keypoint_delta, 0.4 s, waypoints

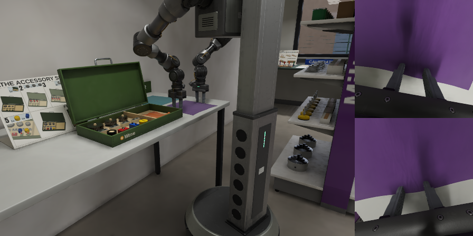R 154 377 1585, 0 100 0, -77 0 64, 41. L -8 377 1390, 0 100 0, 77 0 -64, 39. Base. Camera 391, -1 30 95, 100 2 0

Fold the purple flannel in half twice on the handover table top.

R500503500496500503503500497 L499503500498500503505500497 B500500500
